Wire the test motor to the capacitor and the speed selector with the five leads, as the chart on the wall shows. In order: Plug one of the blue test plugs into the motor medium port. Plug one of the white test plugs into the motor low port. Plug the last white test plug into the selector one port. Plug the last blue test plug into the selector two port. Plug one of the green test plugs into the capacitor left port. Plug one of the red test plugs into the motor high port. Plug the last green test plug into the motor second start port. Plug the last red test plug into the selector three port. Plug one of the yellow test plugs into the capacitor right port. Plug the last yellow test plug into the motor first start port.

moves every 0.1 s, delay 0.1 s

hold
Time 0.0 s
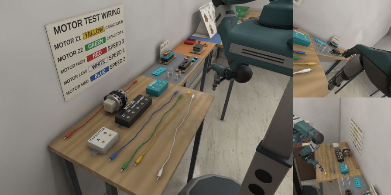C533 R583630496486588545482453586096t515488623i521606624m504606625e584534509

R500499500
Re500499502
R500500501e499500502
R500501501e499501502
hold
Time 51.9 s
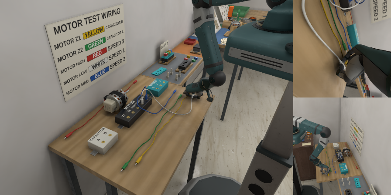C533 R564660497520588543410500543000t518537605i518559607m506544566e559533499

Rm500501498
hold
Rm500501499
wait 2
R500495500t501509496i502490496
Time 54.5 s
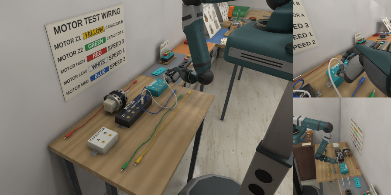C533 R520634501413549509505490599000t517538605i520559608m506545563e545530489

R476511505488503520500t502505498i499493495
R482514505493502512500i500493496
R490515505t502507497
R497510503499500501500t501508496i502492496
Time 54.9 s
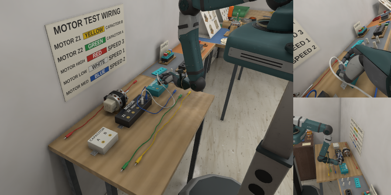C533 R511639503406532507509503600000t518537606i519558608m506545563e544538485

R500503501t500507497
Rt500506498i501494497
R500500500500500499500t500505498i500494497
hold
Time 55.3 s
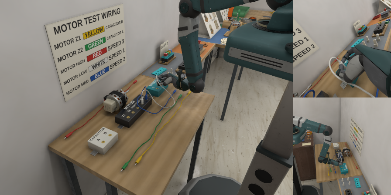C533 R511639503406532507509504600000t518537606i519559608m506545563e544539485

R500500500500500500500
R500503500498501502500
R499506499496501503500
R500506499497501502500
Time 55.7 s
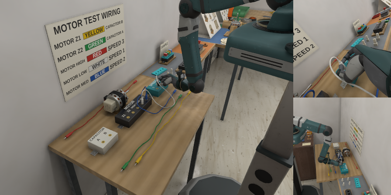C533 R511641503405530507509507599000t518537606i518559608m506545563e544540485

R500504500
R500504501
R500504500
R500504500
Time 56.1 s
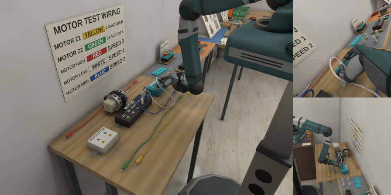C533 R511642503405530507510508599000t518537606i518559608m506545563e544541484

R500504500
hold
Rt501507497i502492496
Rt501508496i502491495
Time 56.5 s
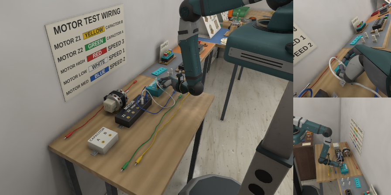C533 R511643503405530507510508599000t518537606i518559608m506545563e544542484

Rt501510495i502490494
Rt500508496i501491495
Rt501511494i502489493
R501501500t502515491i503485490
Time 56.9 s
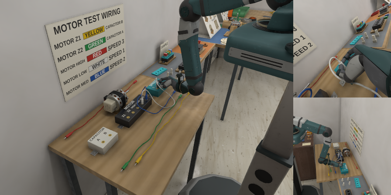C533 R511643503405530507510508599000t518537606i519558608m506545563e544542484

R501502499t502517490i503484489
R501503499t501515491i502485490
R501504499t502517490i503484489
R500504499
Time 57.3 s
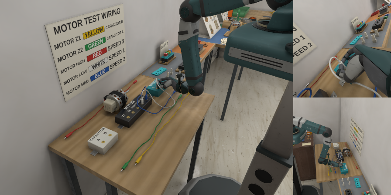C533 R511644503405530507510508599000t518537606i519559608m506545563e545543484

R500504499
R501505499
R501505499
R501506498
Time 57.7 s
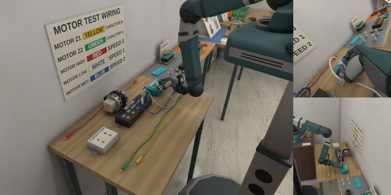C533 R511645503405530507510507599000t519537606i519559608m506545563e545544484

R501506498
R502506498
R502507498
R501507498
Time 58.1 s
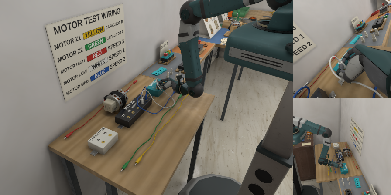C533 R511646503405530507510507599000t519538605i519559608m506545563e545545483

R501506499
hold
hold
R502503499t500514492i503485491m500500501
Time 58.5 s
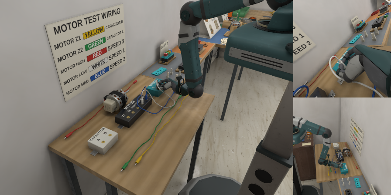C533 R511646503405530507510507599000t519538605i519559608m506545563e545546483

R502501500t499506497i501493495m500499505
Rt499496502i500502499m500499509
R501501499t499493501i500505499m500501508
Rt498492502i499505500m500500504
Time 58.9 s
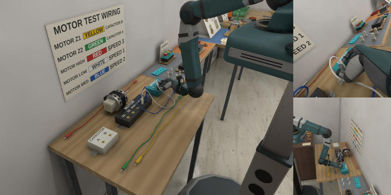C533 R511647503405530507510508599002t519535606i518560607m506544570e545545484

R500500500m500500503
Rt499498500m500500504
hold
R500500500m500500504
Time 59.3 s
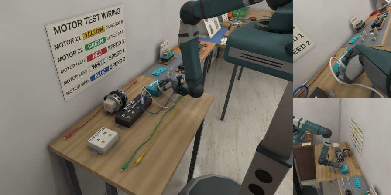C533 R512646503405530507510508599009t517530607i518564608m506543574e545545484

R504496499
R509492499500502501500
R511486499m500501500
R511480498500502500500m500500499
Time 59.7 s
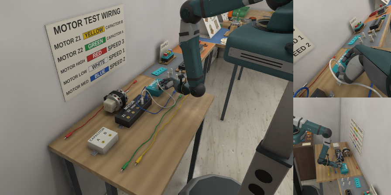C533 R515643503405530509512508599009t517530607i518564608m506543576e546543485

R510473498m500500498
R509471499500502500500
R505481499
R501493500500500501500
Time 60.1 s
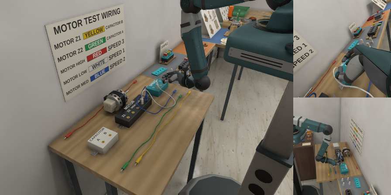C533 R519633502405530511514508599009t517530607i518564608m506543574e545534488

hold
hold
R507501499505498489500t500494500i500506500
R515500499510496478500t498483505i498517504
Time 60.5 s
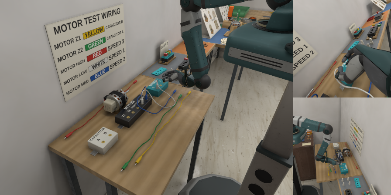C533 R520633502407535510513505599010t517529607i517565608m506543574e545532489

R518500500511494474500t498483512i497524516
R518501500510493474500t498479516i498519516
R517501500510492474500t501486512
R517502500509491474500t502490506i500504503
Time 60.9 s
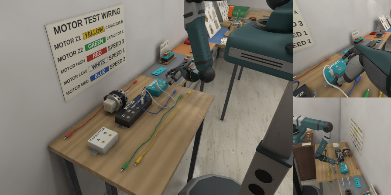C533 R528634502426566510501485599045t515506622i515590624m506543574e548524493

R516503500508489474500t501497502i500502501
R516503500508488474500t499499501
R516504500508487475500
R516505500507486475500
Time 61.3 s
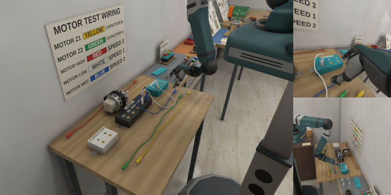C533 R536637502454588510476477594050t516503625i515592625m506543574e551516495

R516505500506485476500
R516505499505485476500
R516505500504484476500
R516504501504482477500
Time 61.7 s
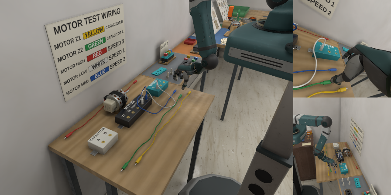C533 R544639502485598511448482584050t515502625i515592625m506543574e554509497

R516504500504481478500
R516505499503481478500
R516505499502481479500
R515504500502482481500
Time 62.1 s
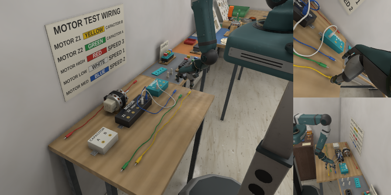C533 R552642502513598517424499564050t515502625i515592625m506543574e556505498

R510503500501488488500
hold
hold
hold
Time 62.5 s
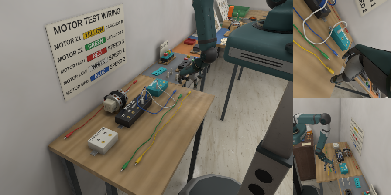C533 R555642502521596519417507556050t515502625i515592625m506543574e557503498

R496506499502496499500
R492513498504491498500
R491517497504491497500
R493518497503493498500
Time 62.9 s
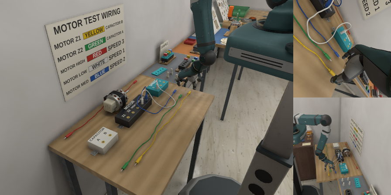C533 R553647502521594525413507548050t515502625i515592625m506543574e555509497

R496518498502496499500
R498518500
R493513503500499500500
R489507505500498500500
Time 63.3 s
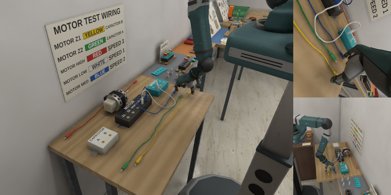C533 R551654502521594528411507545050t515502625i515592625m506543574e553516497

R491502504
hold
hold
hold
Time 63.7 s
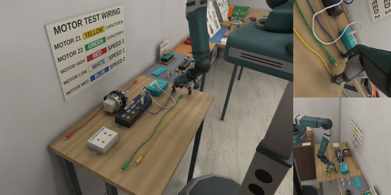C533 R549654503521594528410507543050t515502625i515592625m506543574e552516496

hold
R498492501502498500500t500504497i500493493
R495485503504496500500t501511490i501488484
R486490509507493500500t500512483i501488483
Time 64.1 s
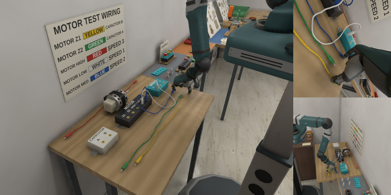C533 R547651504520593531409506541041t516507622i515583619m506543574e552513496

R477498516510490500500t500509485i501491489
R475503517511490500500t500509490i501490496
R479504513509491500500t501510496i501490499
R489503507505495500500t501511499i501489500
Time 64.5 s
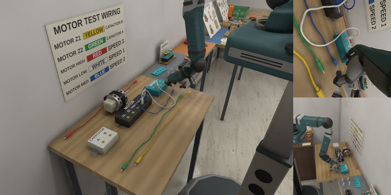C533 R538651511514587546404501528022t516520607i517571608m506543574e549516493

R496500502t501509500i501495500
Rt501506500i501496500
Rt500499500i500498499
Rt500499498i501492497m500500498
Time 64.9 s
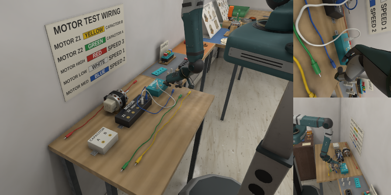C533 R537651511514587548404500527010t517529607i518564608m506543574e548517493

Rt500501500i500499500m499500500
Rt500501500i500499500
Rt501507498i501496498m500500499
Rt500501500i499502500m500500501
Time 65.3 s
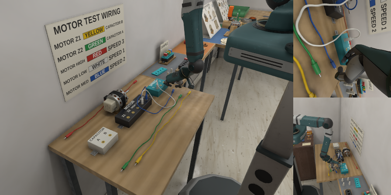C533 R537651511514587548404500527007t517530606i518561607m506543574e548517493

Ri499503501
Ri499504502
hold
R500502499
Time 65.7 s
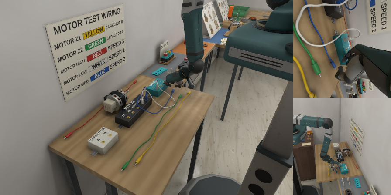C533 R537651511514587548404500527008t517530606i518563608m506543574e548517493

R500512497501499500500
R500522495
R500522495500499500500
R499515498
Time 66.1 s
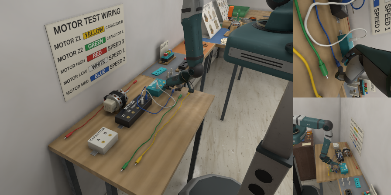C533 R537658510513586549403500526008t517530606i518563608m506543575e548524492

R500508500
R500503501
hold
Ri500502501
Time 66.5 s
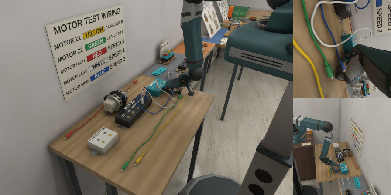C533 R536660510512587549403499526007t517530606i518562607m506543574e548526492

Rt500505500i500496501
hold
R501502501
Rt501503500i501495500
Rt501499500
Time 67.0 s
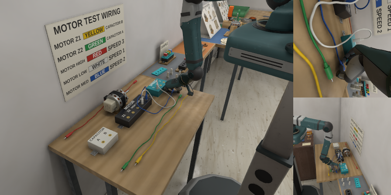C533 R536660510512586549403499525001t517535606i518559608m506543574e548526492

Ri500499500
Rt500501499i500497499m500500498
R502502500t501505497i501495497m500500497
R502496500t501509495i502491495
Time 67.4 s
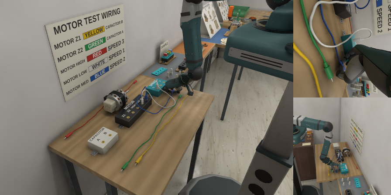C533 R536660510513587549403500525001t518534606i519558607m506543573e548526492

R501488500499502501500t501510495i502490495m500500497
R498481502497508508500m500500497
R496478502495513514500t500507498i500494498m500500497
R495480502493516517500t500505498i500495498m500500497
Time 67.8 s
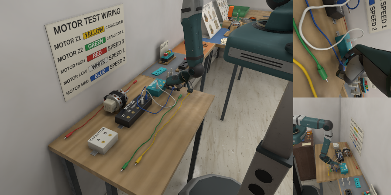C533 R535653510508590543407491536001t518534606i519557607m506543569e548520493

R494484502492518519500t501506497m500500497
R494488502491518521500t501507496i501493496m500500497
R494490502491517521500t501508496i501492496m500500497
R494490502491517521500t501510495i502491495m500500497
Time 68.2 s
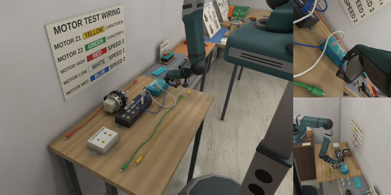C533 R532647510490595531425473561001t517535606i518557608m506543566e549518493

R495490502491516522500t501511494i502490494m500501498
R495491502491516522500t501512493i502489493
R495492502491515522500m500501499
R494492501491514523500t502513493i503488493m500501499
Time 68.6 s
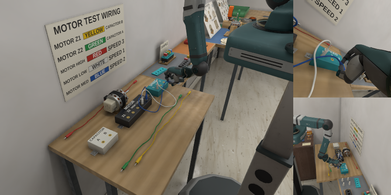C533 R528643511466591522453463580001t517535606i518557608m506544564e549520494

R494492501490513523500
R494492501490513524500
R495492501490512524500
R495493501489511524500
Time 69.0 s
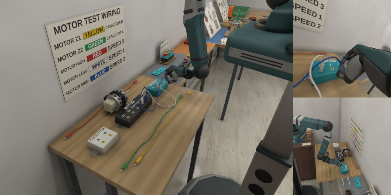C533 R525639511440578518482466592001t517535606i518557608m506545563e550524494

R494493502489510524500
R493494501489509525500
R493496501489509525500
R492499502488508525500
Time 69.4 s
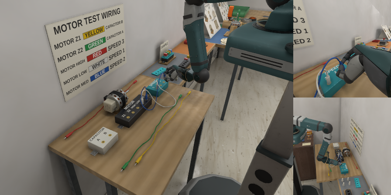C533 R521636511420558516504478597001t517535606i519557608m506545563e549528493

R490503503489506523500
R491509504493503516500t501510495i502491495
R493513504497501507500t501506497i501494497
R496509503499500502500
